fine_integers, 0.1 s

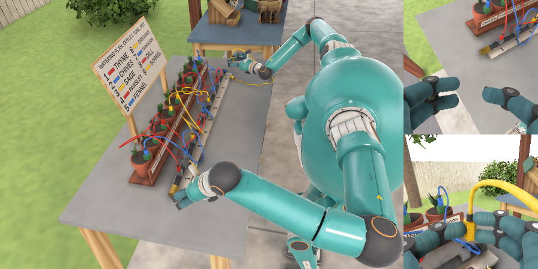R 499 -566 151, 81 -58 -1, -58 -81 0, 7, tips 0 -14 129, 12 11 131, -12 11 131. L 431 420 252, 54 -37 -76, -57 -82 0, 26, tips 0 22 130, 12 -21 131, -12 -21 131. Base. Camera 197 937 933, 25 -72 -65, -96 -26 -8
49890,-56559,15060,18724,-6032,18563,740,0,-1365,12868,1151,1070,13123,-1151,1101,13072,43055,42029,25238,26467,-8267,9773,2585,0,2197,12964,1152,-2059,13059,-1152,-2136,13064,0,0,0

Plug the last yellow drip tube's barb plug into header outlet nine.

49837,-56490,15159,18716,-6021,18565,0,0,158,12036,1151,-721,11826,-1151,-475,12052,43005,42139,25183,26461,-8261,9776,2585,0,2268,12919,1152,-2112,13073,-1151,-2130,13070,-74,-1805,4
